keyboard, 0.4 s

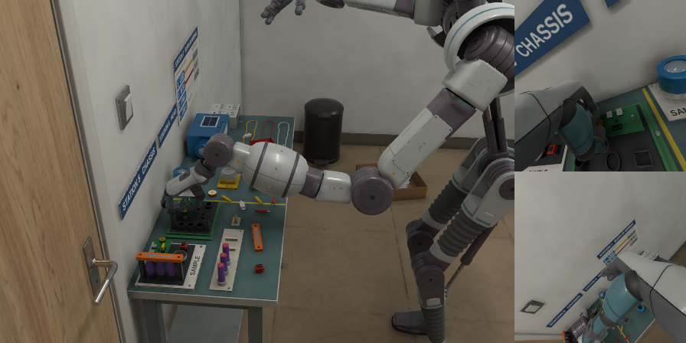R 70 434 1590, -53 51 -67, -62 30 72, 119, tips 21 -14 152, 30 130 154, 6 130 155. L -233 974 1343, 0 100 0, 98 0 18, 7, tips 24 -38 133, 26 -77 135, 9 -54 93. Base. Camera 1807, 0 52 85, 100 1 0

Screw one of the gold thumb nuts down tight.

L> a1 e2 x7 thumb 0 -3 0 index 1 5 0
